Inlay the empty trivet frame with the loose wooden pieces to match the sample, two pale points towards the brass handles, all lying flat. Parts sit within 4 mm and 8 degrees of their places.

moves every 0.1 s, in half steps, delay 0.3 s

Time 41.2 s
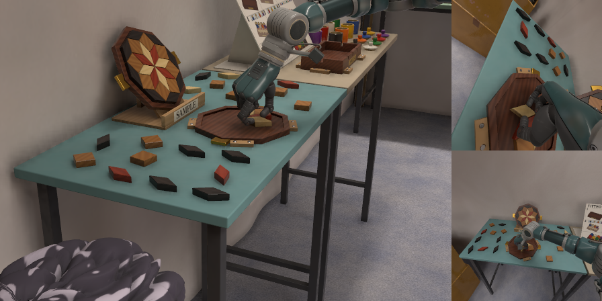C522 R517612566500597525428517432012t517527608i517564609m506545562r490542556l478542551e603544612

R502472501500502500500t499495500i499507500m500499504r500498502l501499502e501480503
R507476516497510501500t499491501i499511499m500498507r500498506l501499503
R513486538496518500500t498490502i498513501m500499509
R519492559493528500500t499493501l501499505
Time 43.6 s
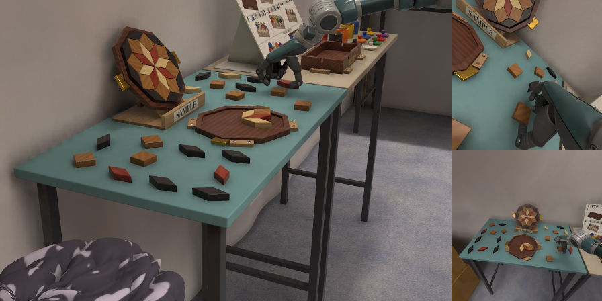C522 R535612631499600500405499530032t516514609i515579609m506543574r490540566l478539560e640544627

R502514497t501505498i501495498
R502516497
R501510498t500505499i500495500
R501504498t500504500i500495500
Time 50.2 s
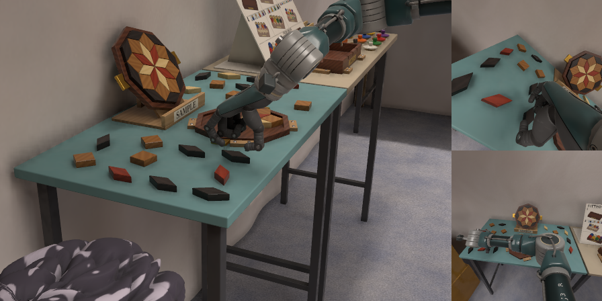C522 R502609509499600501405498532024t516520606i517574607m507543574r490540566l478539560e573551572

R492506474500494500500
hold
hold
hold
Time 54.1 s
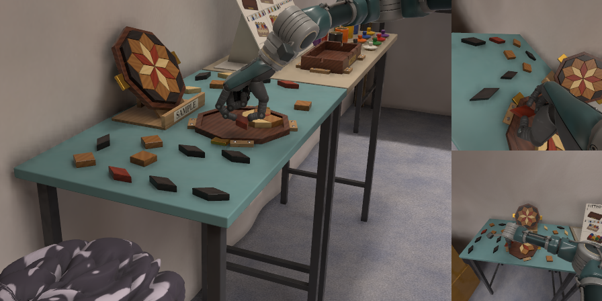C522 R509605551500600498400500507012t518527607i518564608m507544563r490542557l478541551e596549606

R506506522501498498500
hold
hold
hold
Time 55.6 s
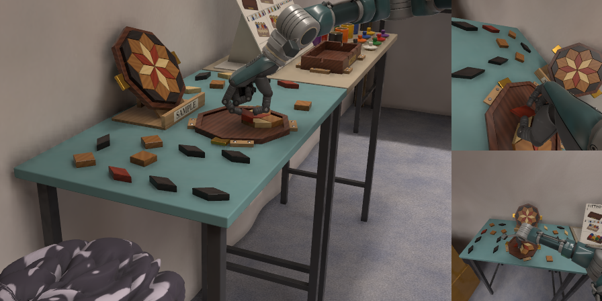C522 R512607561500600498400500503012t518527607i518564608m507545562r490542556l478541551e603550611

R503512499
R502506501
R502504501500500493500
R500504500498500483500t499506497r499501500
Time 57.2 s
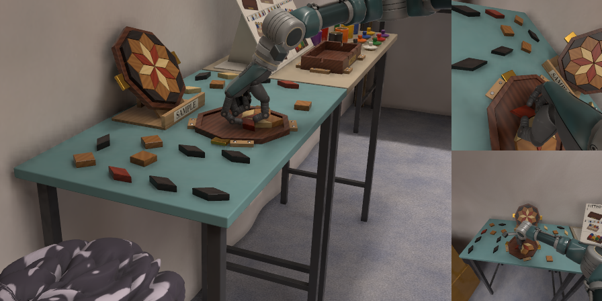C522 R512612562516599498401516502013t516527607i517565608m507545562r489543556l478541551e599549608

R497474477501492503500t500493500i499508499m500498507r500499503l501498505
R495482458501482505500m500499508r500498507l500499504
R490490438500474507500t500498499m500499507l500499503e480496483
R487496427499470509500m500500505r500500503l500500502
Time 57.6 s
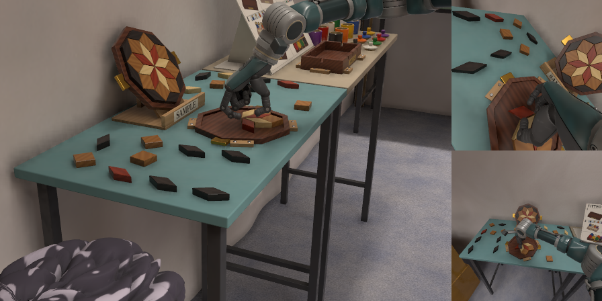C522 R512607560515599498401515500021t517521607i517571608m507544566r490542558l478540553e598548608

R488500421499468509500r500500502
R488504421499468509500r500500502l501500502
R488506421498468511500
R487510423498468511500r500500502l501500502
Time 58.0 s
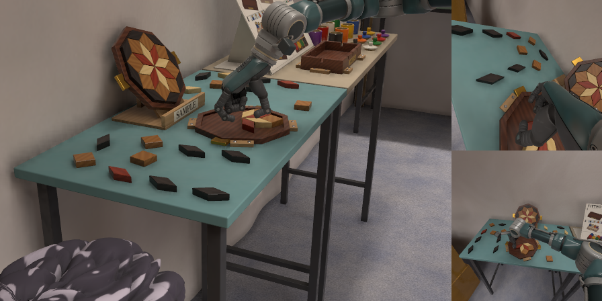C522 R510606546510600501403510479025t517519606i517574607m507543573r490541564l478540557e593548603

R488514426497468510500e476510470
R488518433498472508500e475512467
R492516447499478506500m500500501
R495516460497484505500
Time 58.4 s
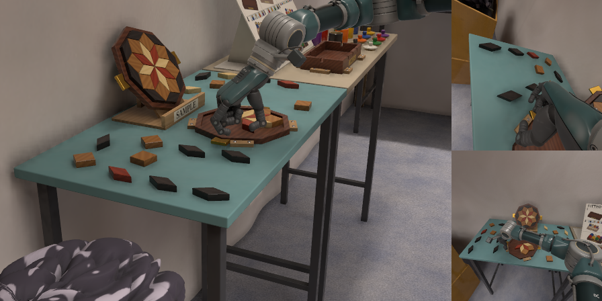C522 R507609531503600501410503457025t517519606i517574607m507543574r490541566l479539559e588551597

R499508478498490503500
hold
hold
R499508497t500502500i500497500
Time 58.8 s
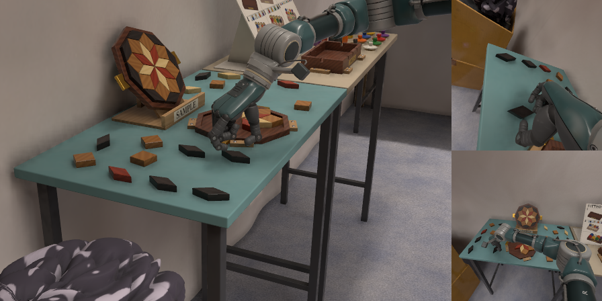C522 R505612522499600500416499446025t517519606i517574607m507543574r490541566l479540559e585554593

R498516499t500504500i500495500
R500518500t500504500
R501510498i500495500
R501506498t500503500i500495500
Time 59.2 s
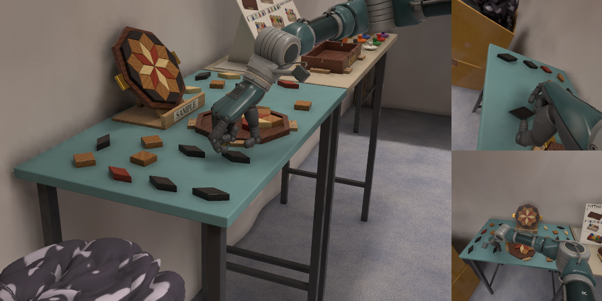C522 R505613522499600500416499446022t517521606i517571607m507543575r490541566l479540559e585555592

Ri501495500
Rt501503500i501495500
Rt501503500i501495500
Rt500504500i500495500
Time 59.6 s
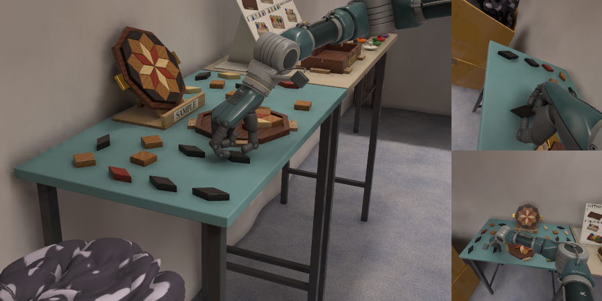C522 R505615522499600500416499446015t517525606i517565608m507543575r490541566l479540559e585555592

Rt500501499i500499499m500500499
R502500497t500503498i500497498m500500497r500500498l500500499
R502496497t500506497i501494496r500500497l500500497
R502476497t500505498m500500497l501500497
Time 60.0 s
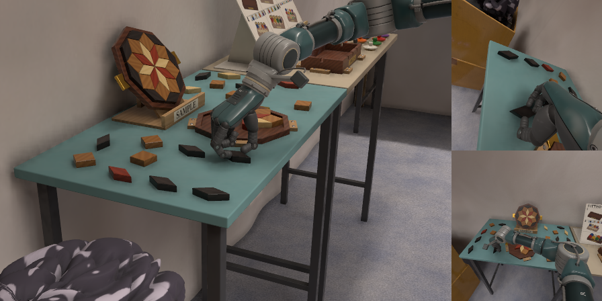C522 R505615522499600500416499446012t517526607i518563609m507543574r490541566l479540559e585555592

R502456501500502500500t500506498i501492497m500500497r500500497
R509458519500508500500m500500497r500500497l501501498
R521472543500514500500m500500497l500501498
R533482566500520500500t500506497m500500497r500500497l500500498e540484551
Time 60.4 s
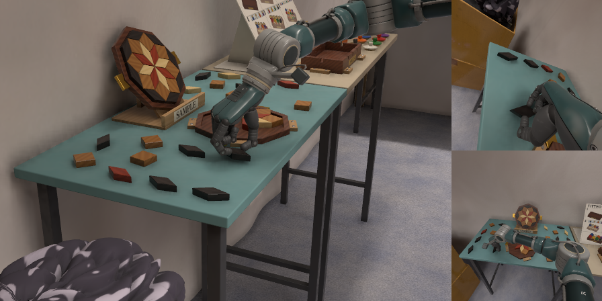C522 R505611522499600500416499446012t517527607i518564608m507543570r490541563l479540556e585553593

R540484579500526500500m500500497l500500498
R541488584501528498500m500500497r500501497l500501498
R543492585499528497500
R543496585498526499500m500501498r500501497l500501498
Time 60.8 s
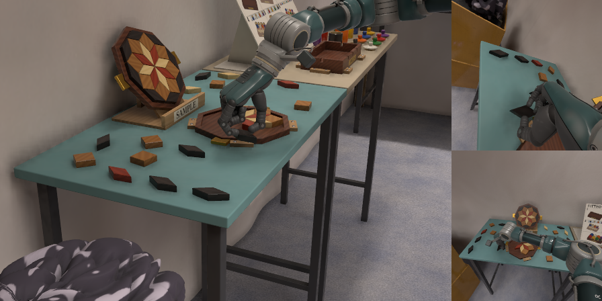C522 R512605538499600500408499461012t517527607i518564608m507544566r490541560l478540553e593550603

R542496587498526499500e567490548
R542498587501528498500
R541500584501528498500m500501499r500501499
R541506580499526497500
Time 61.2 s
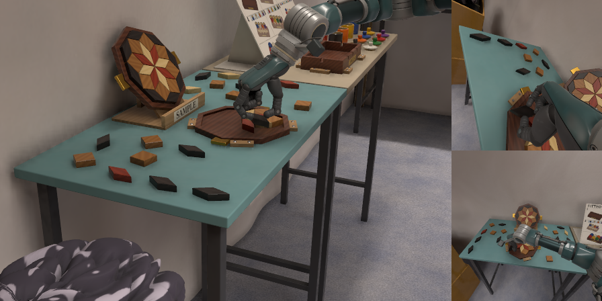C522 R519605554499600499403499477012t517527607i518564608m507544564r490542557l478542551e607549614

R536508574500524500500
R528510558500518500500
R522510541500514500500
R511504520
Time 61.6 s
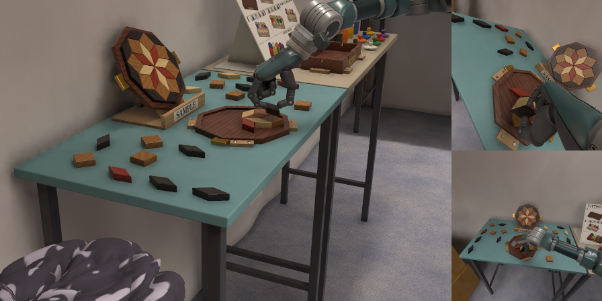C522 R527606572500600498400500496012t517527607i518564608m507545563r490542556l478542551e620549621

R504502505
R500500496501500498500
hold
hold
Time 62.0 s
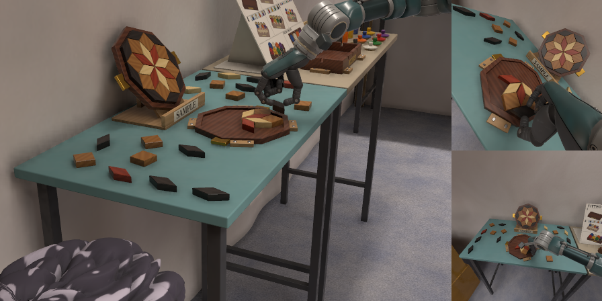C522 R530607578499600498400499503012t517527607i518564608m507545563r490542556l478542551e625549622

R501512498
R501524498499502502500
R499522497
R498508496501500503500
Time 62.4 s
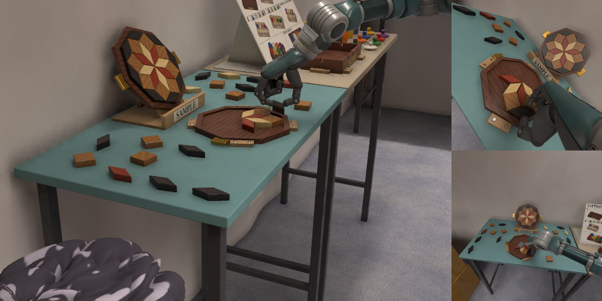C522 R530608577500600498400500503012t517527607i518564608m507545563r490542556l478542551e625550622

R500504496501500510500
R502506497502500517500e520508505
R505506499502500520500
R504504498502500520500
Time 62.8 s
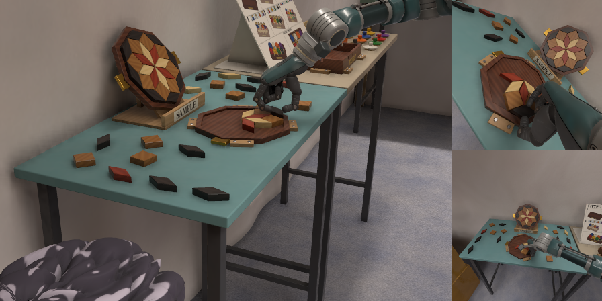C522 R529611577495600498400495504012t517527607i518564608m507545563r490542556l478542551e625552622

R504504498501500514500
hold
hold
hold
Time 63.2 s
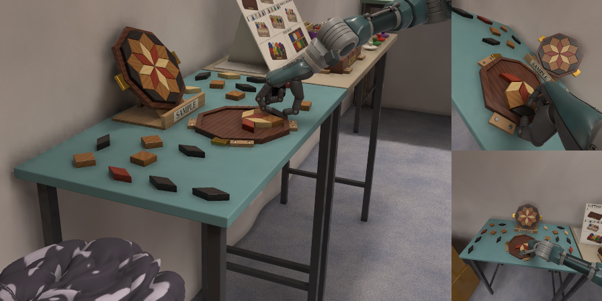C522 R529612577484599499401484504012t517527607i517564609m507545563r490542556l478542551e630554623

hold
R501498498t499504498i501494497
Rt500501499i501498499
R501496498t500499500i500501500
R501490498t500498500
R501480498t500497500i499502500
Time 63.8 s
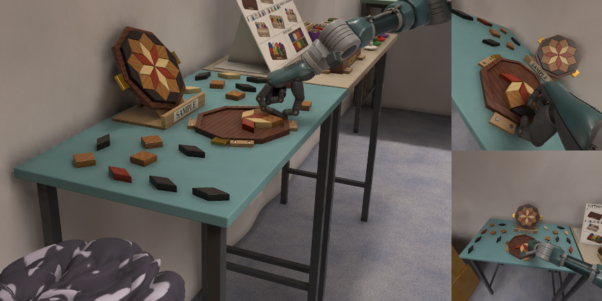C522 R529612577483599499401484503012t517527607i517564609m507545563r490542556l478542551e630554623

R503472502t500495500i499506500m500499503r500499502l500499502
R515474518500506496500t499491499i499511499m500499506r500499504l500499503
R528480539500512493500t498489502i498513500r500497505l501497504
R544490563500520488500t499493502i499509501m500500506r500499506l501499505
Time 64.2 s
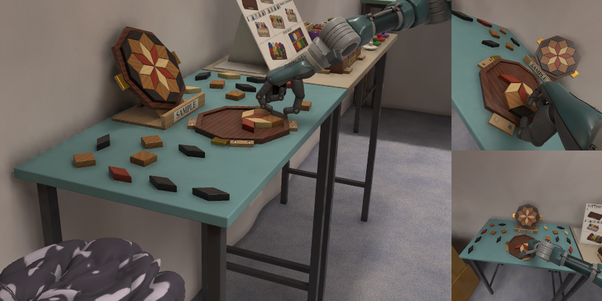C522 R529610577483599499401483503016t517525607i517566609m507545563r490542556l478542551e631553623

R556502579501524487500t499497501m500500505e555476513
R556512579499524486500m500499505r500501503l500500503
R551518571498522487500r500500502
R539522555499516490500r500500502l500500502
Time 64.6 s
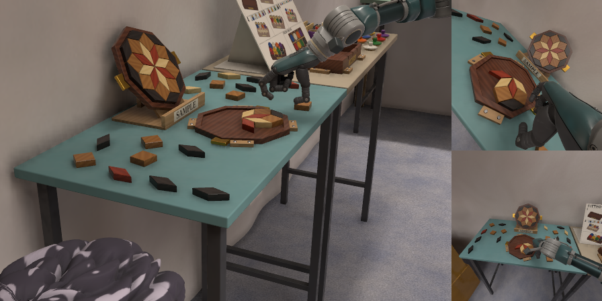C522 R536607588489599500402490514032t516515609i516579609m507544570r490540563l479539556e639549626

R528520539500512493500
R515514518500506496500
hold
hold
